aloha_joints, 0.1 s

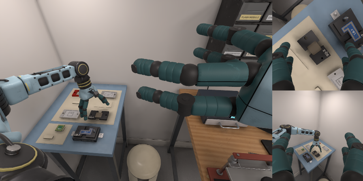R joints 71 20 -33 139 67 -66 119, 297 86 499, 26 96 -10, 96 -25 10, 112, tips 19 -66 131, 19 66 131, -19 66 131, -19 -66 131. L joints 48 85 -58 88 101 -83 -10, 408 474 70, -5 -24 -97, -99 17 0, 112, tips 19 66 131, 19 -66 131, -19 -66 131, -19 66 131. Torso joints 673. Base. Camera 125 48 581, 65 41 -64, 53 -85 0
[0.842, 1.483, -1.012, 1.529, 1.763, -1.442, -0.175, 1.00, 0.019, 0.066, 0.131, 0.019, -0.066, 0.131, -0.019, -0.066, 0.131, -0.019, 0.066, 0.131, 1.242, 0.341, -0.582, 2.425, 1.161, -1.159, 2.078, 1.00, 0.019, -0.066, 0.131, 0.019, 0.066, 0.131, -0.019, 0.066, 0.131, -0.019, -0.066, 0.131, 0.673, 0.000, 0.000, 0.000]

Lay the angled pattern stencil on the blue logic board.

[0.952, 1.396, -1.091, 1.355, 1.787, -1.316, 0.318, 1.00, 0.019, 0.066, 0.131, 0.019, -0.066, 0.131, -0.019, -0.066, 0.131, -0.019, 0.066, 0.131, 1.239, 0.342, -0.583, 2.428, 1.160, -1.157, 2.078, 1.00, 0.019, -0.066, 0.131, 0.019, 0.066, 0.131, -0.019, 0.066, 0.131, -0.019, -0.066, 0.131, 0.673, 0.000, 0.000, 0.000]
